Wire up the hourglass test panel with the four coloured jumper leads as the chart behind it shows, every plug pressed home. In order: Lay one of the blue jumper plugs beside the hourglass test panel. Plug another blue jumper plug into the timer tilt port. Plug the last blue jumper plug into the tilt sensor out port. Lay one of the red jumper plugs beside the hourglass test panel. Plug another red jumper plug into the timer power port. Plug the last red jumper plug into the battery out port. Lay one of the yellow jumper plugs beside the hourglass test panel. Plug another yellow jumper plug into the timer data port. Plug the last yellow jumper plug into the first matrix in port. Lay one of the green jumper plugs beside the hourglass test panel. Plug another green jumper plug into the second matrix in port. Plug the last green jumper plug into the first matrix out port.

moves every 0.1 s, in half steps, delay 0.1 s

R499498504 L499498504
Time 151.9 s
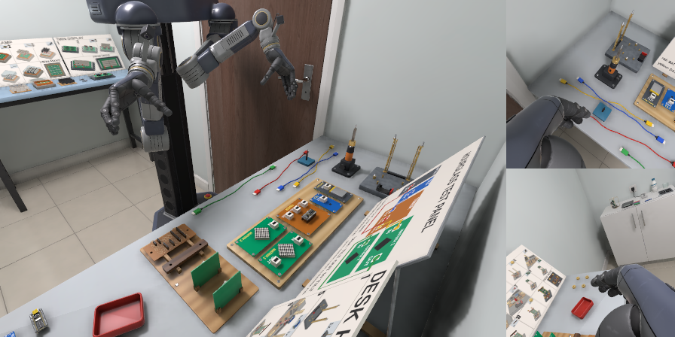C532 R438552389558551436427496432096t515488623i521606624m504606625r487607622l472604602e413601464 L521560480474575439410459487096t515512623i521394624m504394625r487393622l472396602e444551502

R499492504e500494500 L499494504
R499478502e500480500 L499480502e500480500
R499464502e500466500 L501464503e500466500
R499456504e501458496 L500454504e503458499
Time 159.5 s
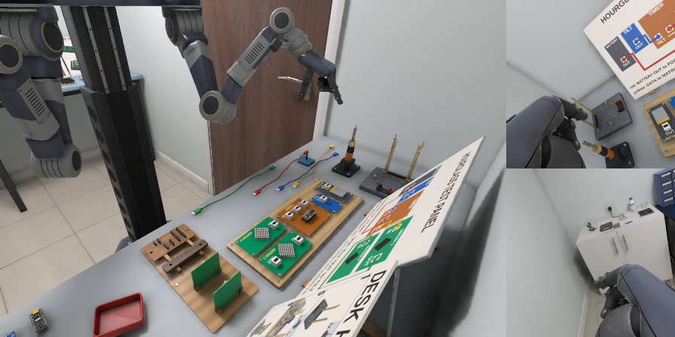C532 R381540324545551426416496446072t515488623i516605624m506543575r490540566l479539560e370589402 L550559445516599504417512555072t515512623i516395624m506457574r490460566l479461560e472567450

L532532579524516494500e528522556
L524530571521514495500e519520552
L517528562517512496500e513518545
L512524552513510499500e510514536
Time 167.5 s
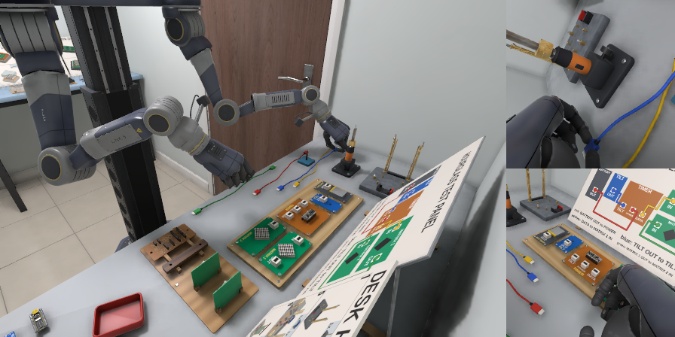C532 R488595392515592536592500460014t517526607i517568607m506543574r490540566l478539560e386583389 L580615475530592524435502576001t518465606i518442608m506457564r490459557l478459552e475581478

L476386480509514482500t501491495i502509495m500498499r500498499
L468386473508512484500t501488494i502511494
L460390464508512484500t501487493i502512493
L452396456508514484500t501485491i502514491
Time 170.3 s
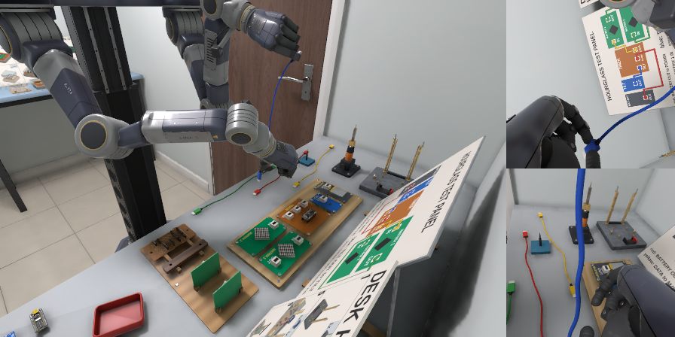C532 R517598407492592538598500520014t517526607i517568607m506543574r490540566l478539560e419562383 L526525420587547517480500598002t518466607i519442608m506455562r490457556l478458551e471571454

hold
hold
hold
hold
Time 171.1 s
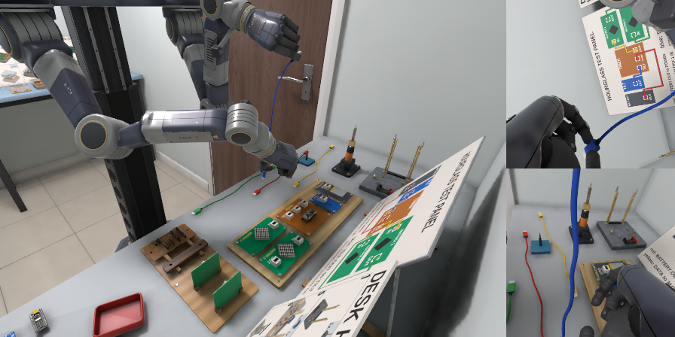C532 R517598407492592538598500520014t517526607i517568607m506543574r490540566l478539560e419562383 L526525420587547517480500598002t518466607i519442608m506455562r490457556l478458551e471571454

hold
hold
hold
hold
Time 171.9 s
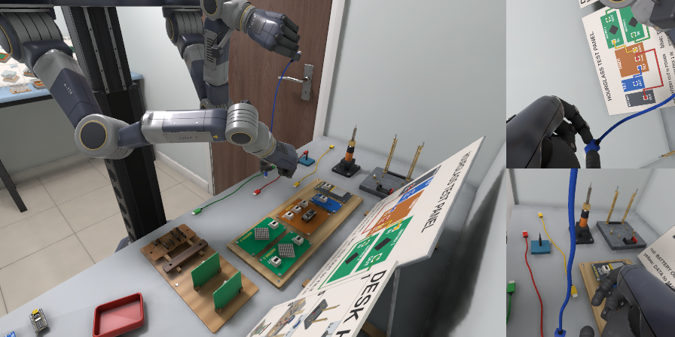C532 R517598407492592538598500520014t517526607i517568607m506543574r490540566l478539560e419562383 L526525420587547517480500598002t518466607i519442608m506455562r490457556l478458551e471571454

hold
hold
hold
hold
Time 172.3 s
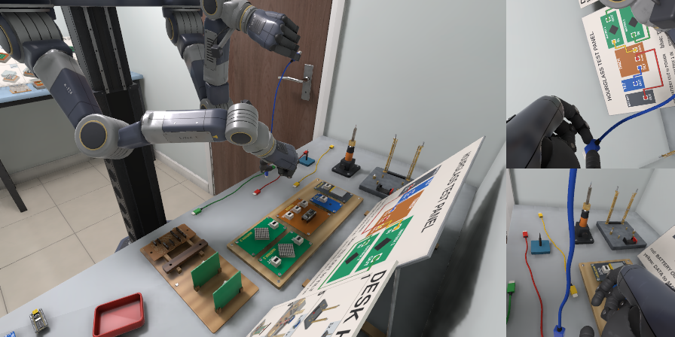C532 R517598407492592538598500520014t517526607i517568607m506543574r490540566l478539560e419562383 L526525420587547517480500598002t518466607i519442608m506455562r490457556l478458551e471571454

hold
hold
hold
hold
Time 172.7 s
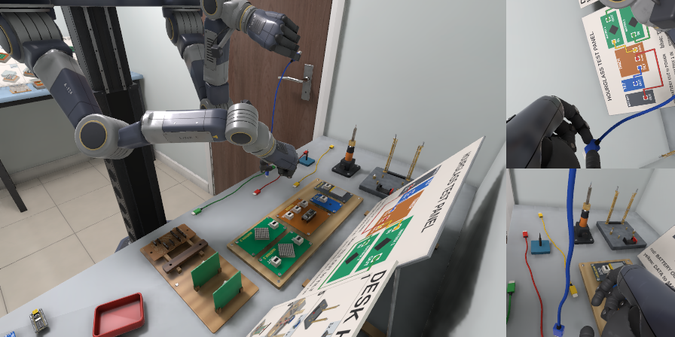C532 R517598407492592538598500520014t517526607i517568607m506543574r490540566l478539560e419562383 L526525420587547517480500598002t518466607i519442608m506455562r490457556l478458551e471571454

hold
hold
hold
hold
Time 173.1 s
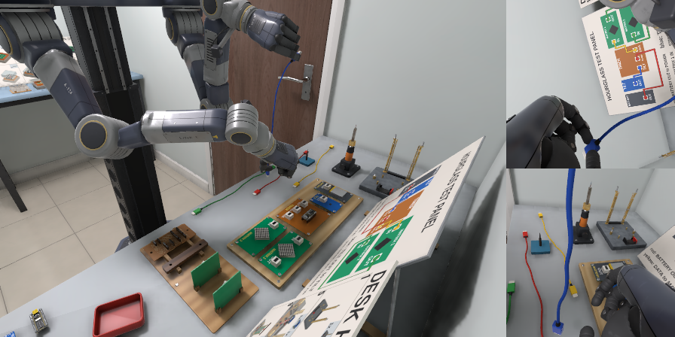C532 R517598407492592538598500520014t517526607i517568607m506543574r490540566l478539560e419562383 L526525420587547517480500598002t518466607i519442608m506455562r490457556l478458551e471571454

hold
hold
hold
hold
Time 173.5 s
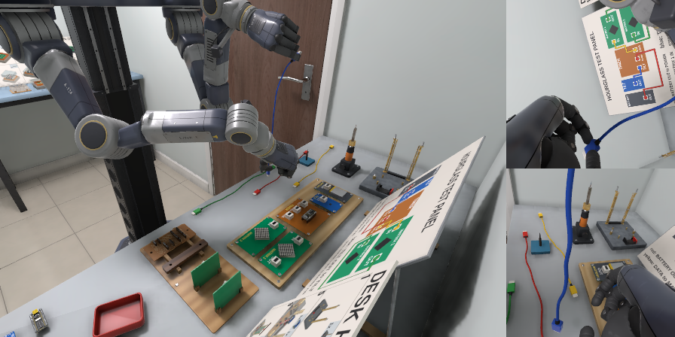C532 R517598407492592538598500520014t517526607i517568607m506543574r490540566l478539560e419562383 L526525420587547517480500598002t518466607i519442608m506455562r490457556l478458551e471571454

hold
hold
hold
hold
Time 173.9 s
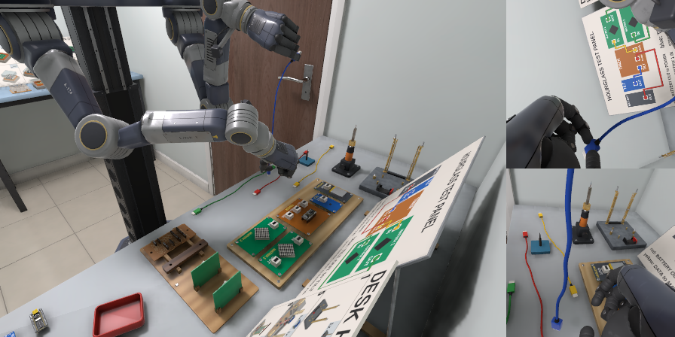C532 R517598407492592538598500520014t517526607i517568607m506543574r490540566l478539560e419562383 L526525420587547517480500598002t518466607i519442608m506455562r490457556l478458551e471571454

hold
hold
hold
hold
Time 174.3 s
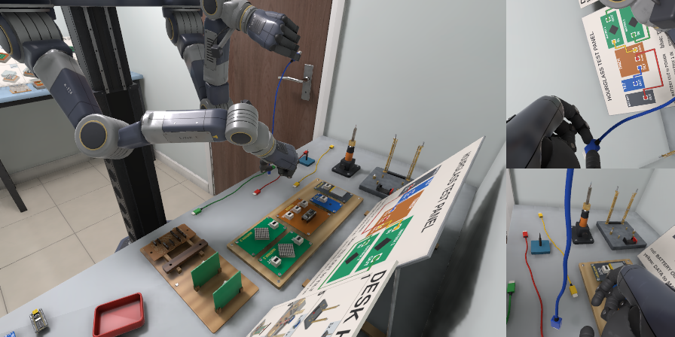C532 R517598407492592538598500520014t517526607i517568607m506543574r490540566l478539560e419562383 L526525420587547517480500598002t518466607i519442608m506455562r490457556l478458551e471571454

hold
R488516515504506500500t500501500i500499501
R479530526508510501500
R480526524511510500500i500499500
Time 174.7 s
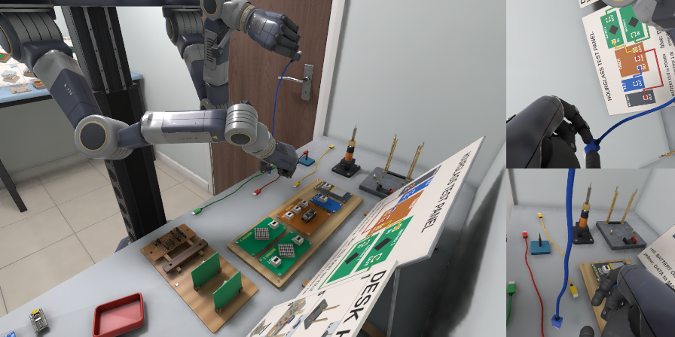C532 R516599409493591540598500518014t517526607i517568608m506543574r490540566l478539560e417563383 L526525420587547517480500598002t518466607i519442608m506455562r490457556l478458551e471571454

R487514517509510499500
R488512521506506500500e486512503
R489512530
R492508521
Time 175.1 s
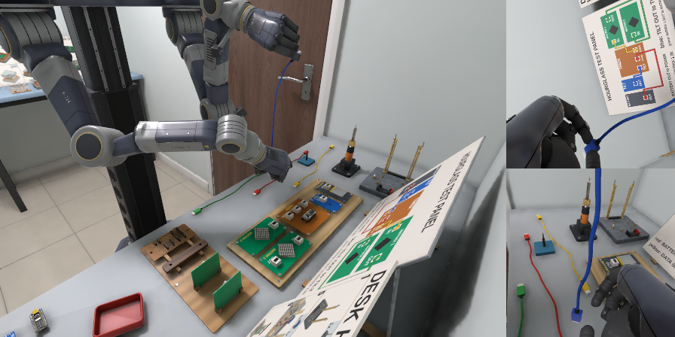C532 R513604414495589546599499512013t517527607i517567608m506543574r490540566l478539560e412569385 L526525420587547517480500598002t518466607i519442608m506455562r490457556l478458551e470571454

R496502509
hold
hold
hold
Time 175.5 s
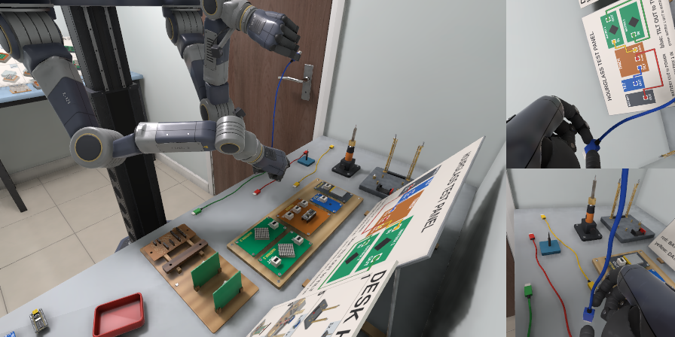C532 R512605416495589546599499512013t517527607i517567608m506543574r490540566l478539560e411570386 L526525420587547517480500598002t518466607i519442608m506455562r490457556l478458551e470571454

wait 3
R497498503
Lt501491496i501509494
R497500501
hold
hold
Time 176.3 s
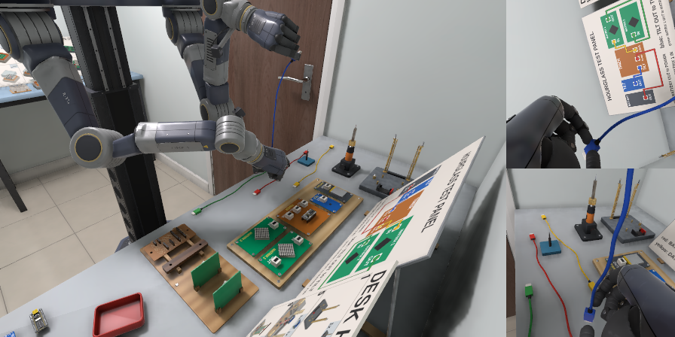C532 R512605417495589546599499512013t517527607i517567608m506543574r490540566l478539560e411570386 L526525420587547517480500598003t518466607i518442608m506455562r490457556l478458551e470571454

hold
R500498506499504497500t500504500i500495500
R500496511500508496500
Ri501495500
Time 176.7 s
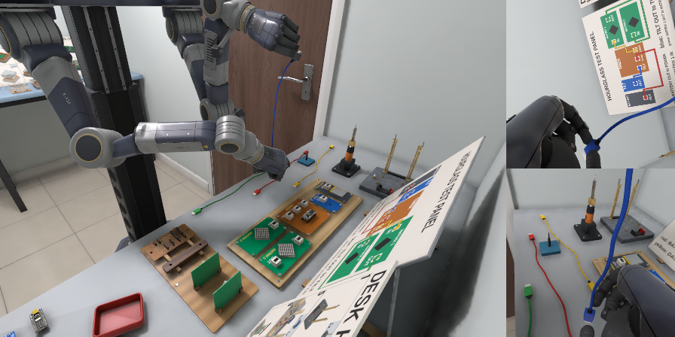C532 R512605417497589546599498511012t517528607i517566608m506543574r490540566l478539560e411570386 L526525420587547517480500598003t518466607i518442608m506455562r490457556l478458551e470571454

R499498504500502500500t501502500i501495500
Rt501502500i501495500
Rt500502500i500495500
Rt500503500i500495500
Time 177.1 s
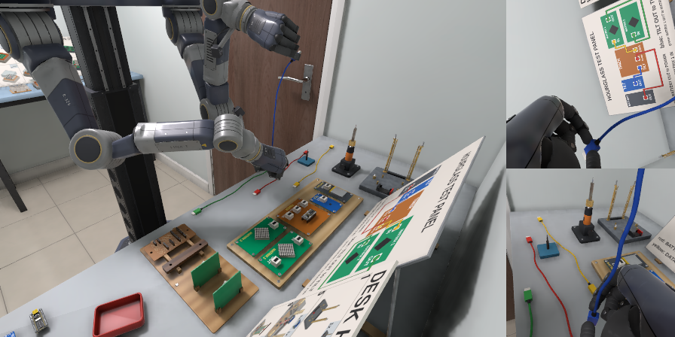C532 R512605418498589546600498508005t518532607i518560608m506543574r490540566l478539560e410571387 L526525420587547517480500598003t518466607i518442608m506455562r490457556l478458551e470571454

Rt499503500i500495500
Rt500503500i501495500
Rt500503499i501495499
R498496499498502499500t501503497i501495497r500500499l500500499 L499500504499498502500
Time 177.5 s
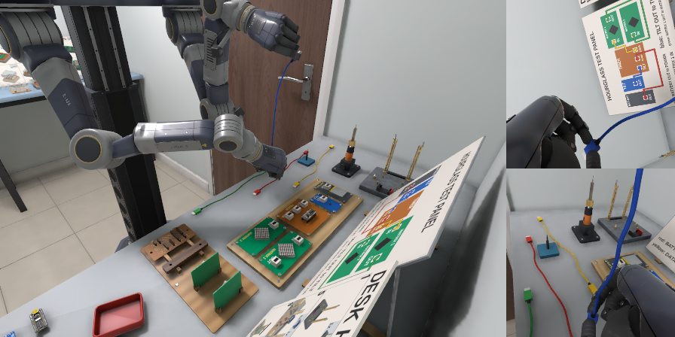C532 R512605418498589546600498508000t517535607i519555609m506543574r490540566l478539560e410571387 L526525420587547517480500598003t518466607i518442608m506455562r490457556l478458551e470571454

R496488494496506499500t501511493i502489492m500500498r500500497l501500497 L506512519493496508500
R492478486494512500500t502517488i503484487m500500497 L510526536486494514500
R491470484491516501500t502518488i503483487r500500497 L512534547484492520500e490516515
R491466484489518500500t502520488i503482487m500500497r500500497l501500497 L515538551483490523500
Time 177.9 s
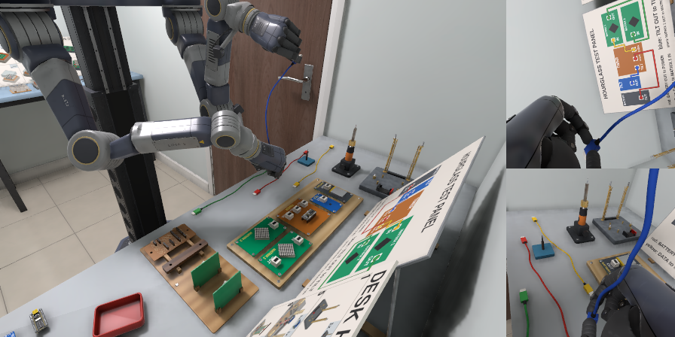C532 R512603416501590544600497503000t518535606i520554608m506543572r490540564l479539558e409572386 L528529424583553517478504597003t518466607i518442608m506455562r490457556l478458551e470573456

R492462482489520500500m500500497 L518542554480488524500
R491458477487522499500m500500497r500500497 L520548559477486528500
R490454475485524501500i504481486m500500497r500500497l500500498 L520556561473486532500
R490450477485526501500 L519560563472484534500
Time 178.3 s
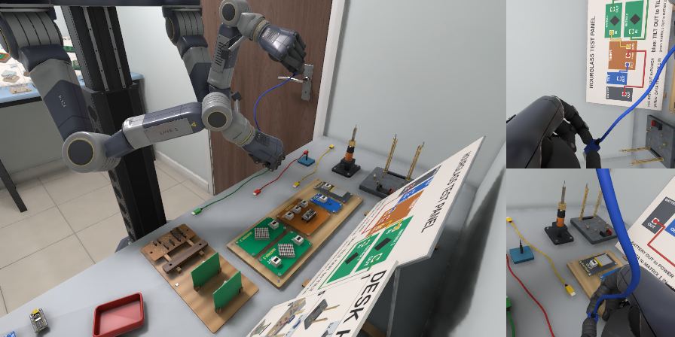C532 R511594411507593535599497488000t518536606i519554608m506543568r491540561l480539555e407572385 L531539436570570514467514593003t518466607i518442608m506455562r490457556l478458551e468576460

R491444477483530500500m500500497r500501497l500500498 L518566558469482537500
R491440477481532499500 L515574551465482542500
R491438477480534501500e530472490 L509580538464482544500
R494434481478534502500m500501498r499501499l500501499 L503582525463480546500
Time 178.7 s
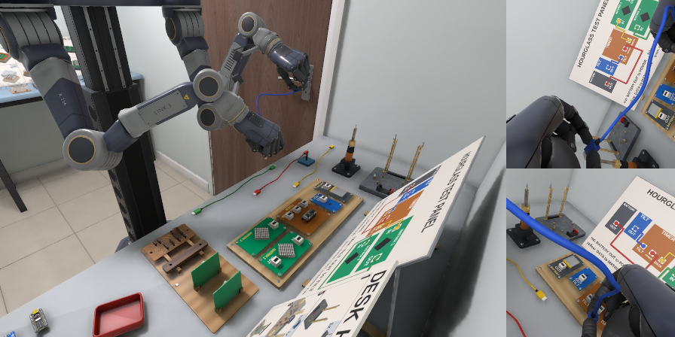C532 R509583405514597521594493466000t517536606i519554609m506543565r491540558l479539553e409570384 L535555448545589501450524583003t519466607i518442608m506455562r490457556l478458551e466581467

R497434486473520505500 L496584505463480546500t500490496
R499434491470506510500 L489584485461480545500
R502436494469502514500t503519488m500501499r500501499l500501499 L479584466464480544500t500490495e443522527
R503438497470500512500 L473580453465480542500
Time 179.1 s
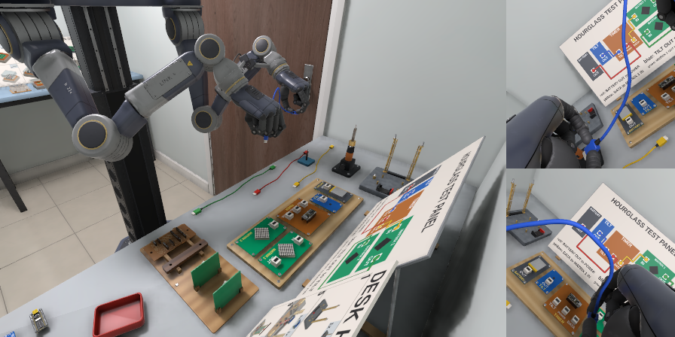C532 R509568401513599499587488453000t517536606i519554609m506544563r490541557l479540552e419561382 L533575449513597478430525567003t518466607i518442608m506455562r490457556l478458551e457586473

R502444501472498511500 L469574446468482539500
R501450503474498512500r500502499l500501499 L469570441469484535500t500488494i502511493
R503454503477500510500 L470564439473486532500t501486493i503513492
R503458503480500507500 L469556441476486529500t501484491i503514490
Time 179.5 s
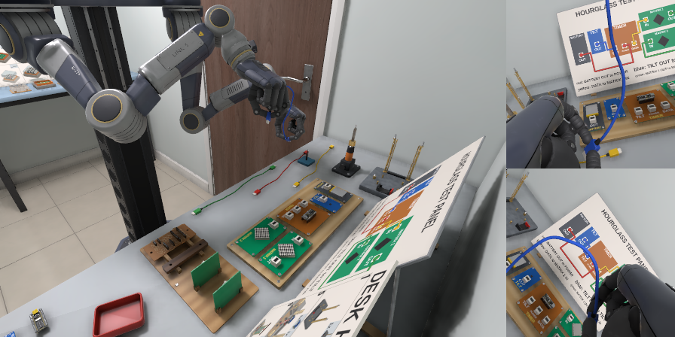C532 R510556400504597477589486456000t517536606i519554609m506545563r490542556l478541551e429548383 L526592436488588454415515550003t518466607i518442608m506455562r490457556l478458551e445590483

R502464505483500506500 L470548444478488524500t501483490i504516489
R502468505485500507500e521462508 L472544449481490521500t501481488i504518488
R501470503485500505500 L475540452482490519500t502480488i504518487
R501474503488500504500 L480534458485492518500t502482489i504517488
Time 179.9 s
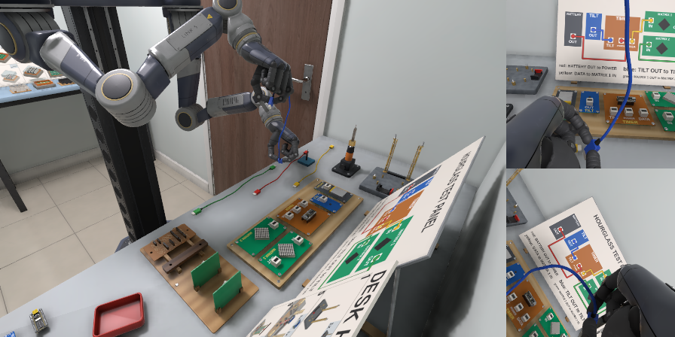C532 R511547400498593464590485458000t517536606i519554609m506545563r490543556l478542550e434540386 L520603423477575438409505541002t518466607i518442608m506455562r490457556l478458551e439591493

R499484502493500502500 L485520477492496510500t501485492i503514491
Lt500489494i502511493
Lt500491495i502509494
R496498500500500500500 L498498499500500500500
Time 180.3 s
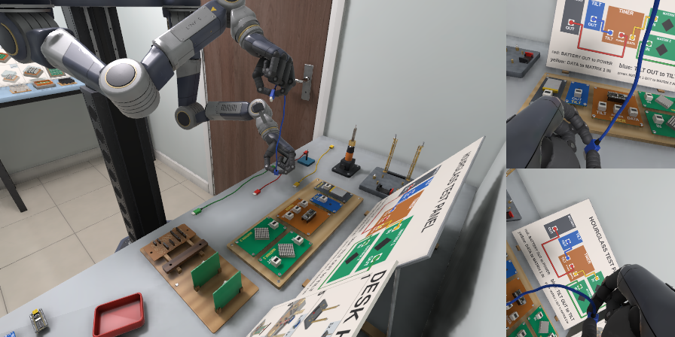C532 R511544400497591458590485459000t517536606i519554609m506545563r490543556l478542550e436536387 L517608417473568432407500537002t518465607i518442608m506455562r490457556l478458551e438591496

Li502509495
hold
hold
Lt500492497i501508496
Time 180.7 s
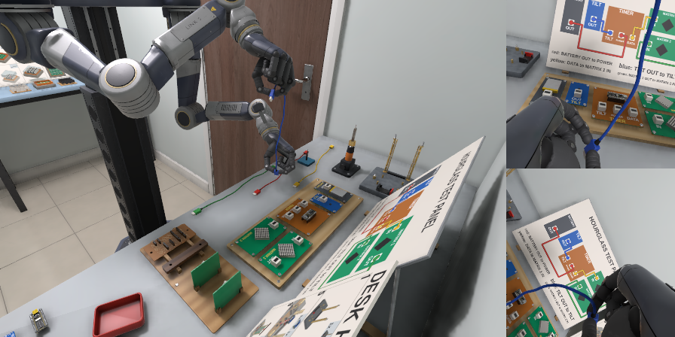C532 R511544400496591458590485459000t517536606i519554609m506545563r490544556l478542550e436536387 L517608417473568432407500537002t518465607i519442607m506455562r490457556l478458551e439591495

Lt500497499i500503499
Lt500501500i500499500
Lt500502500i500498500
Lt500503500i500497500
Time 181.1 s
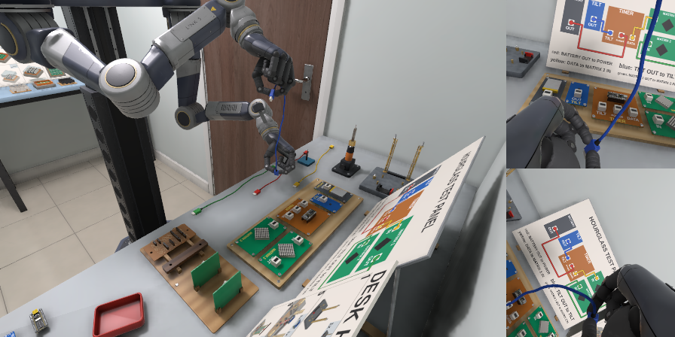C532 R511544400496591458590485459000t517536606i519554609m506545563r490544556l478542550e436536387 L517608417473568432407500537003t518466607i518442608m506455562r490457556l478458551e439591495

Lt500504500i500496500
Lt500508501i499492500m500501504r500502504l500501503
Lt500506501m500502507
Lt500503500m500501508r500502507l501502506
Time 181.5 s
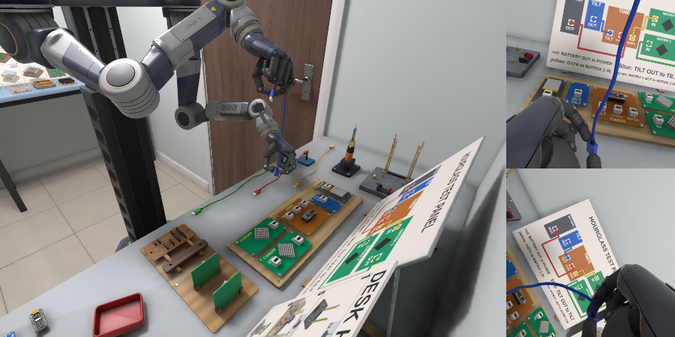C532 R511544400496591458590485459000t517536606i519554609m506545563r490544556l478542550e436536387 L517608417473568432407500537010t518471607i518437608m506455563r490457556l478458551e439591495

Lt499500499m500501507r500500504l500501503
L497498501m500500505r500500503l500500503
L502494507r500500502l500500502
L507488515m500500502r500500502
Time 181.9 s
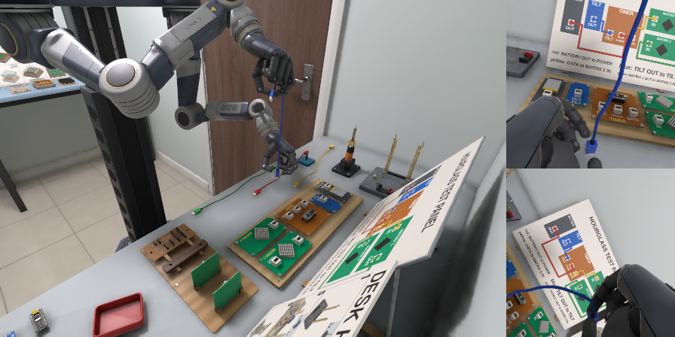C532 R511544400496591458590485459000t517536606i519554609m506545563r490543556l478542550e436536387 L517608417473568432407500537015t517474607i517432608m506457572r490459562l478460556e439591495

L510482519509506493500r500500502
L512478519525514486500r500500502l501500501
L514478520532518484500
L512478519532518484500r500501501
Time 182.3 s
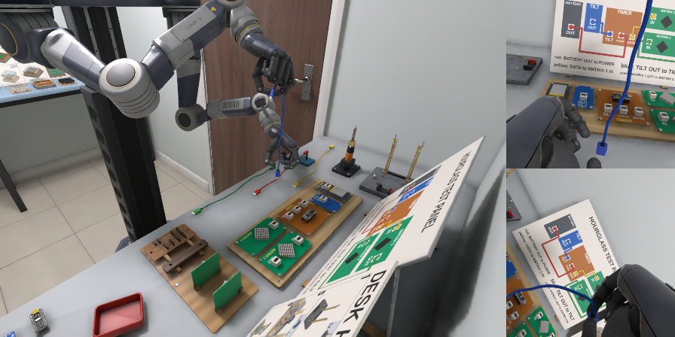C532 R511544400496591458590485459000t517536606i519554609m506545563r490544556l478542550e436536387 L520605421474575440409501541015t517474607i517432608m506457574r490459565l478460558e441591490

L512480519532518482500l500501501
L512480519532516482500
L506484513521512489500
L500494504
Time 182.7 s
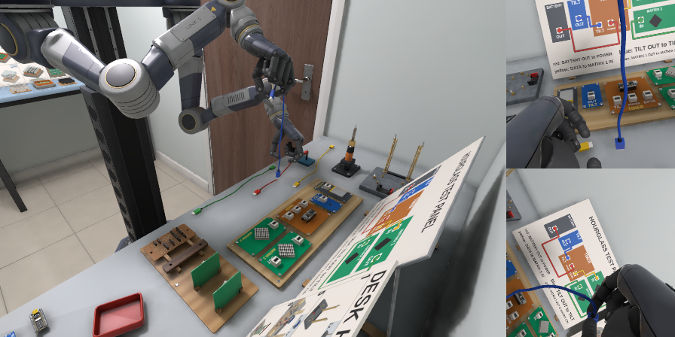C532 R511544400496591458590485459000t517536606i519554609m506545563r490543556l478542550e436536387 L524601427478590464416501553015t517474607i517432608m506457574r490460566l479461559e446589479

hold
L498498499
hold
hold
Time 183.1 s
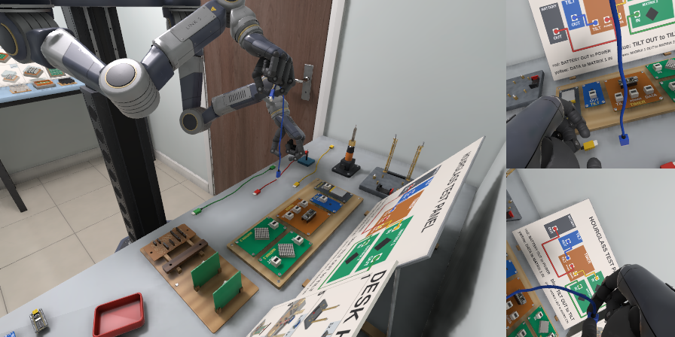C532 R511544400496591458590485459000t517536606i519554609m506545563r490544556l478542550e436536387 L524601427478592467417500555015t517474607i517432608m506457574r490460566l479461559e448589477

hold
hold
Rt504519489i505481485 L494508487496506499500
L492518476491514501500t501499500i500501500
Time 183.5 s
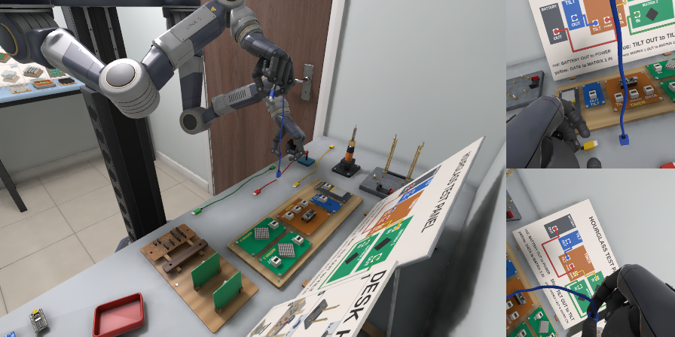C532 R511544400496591458590485459000t517536606i519554609m506545563r490544556l478542550e436536387 L524601427478592467417500555015t517474607i517432608m506457574r490460566l479461559e448588477

L491522473490518503500
L491520473489516500500
L491514479489516500500
L489510485491516501500
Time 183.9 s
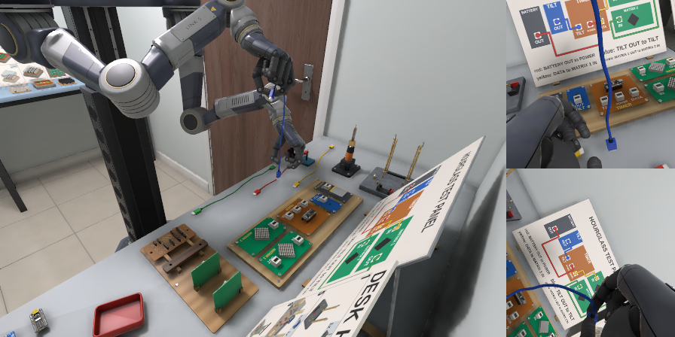C532 R511544400496591458590485459000t519535607i519554608m506545563r490544556l478542550e436536387 L522605421473589464424504565013t518473607i517433608m506457574r490460566l479461559e448588477

L486508482494510500500
L481510478
L484506485
hold
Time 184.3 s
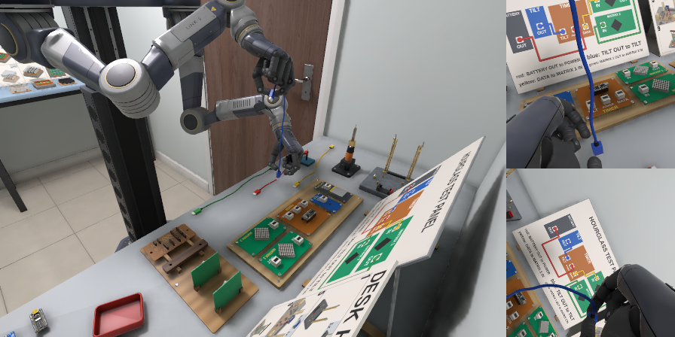C532 R511544400496591458590485459000t519535607i519554608m506545563r490544556l478542550e436536387 L520608417470588462429506570013t518473607i517433608m506457574r490460566l479461559e448589478

hold
hold
L494498498498506499500t500496500i500504500
L491500496497512497500i501505500
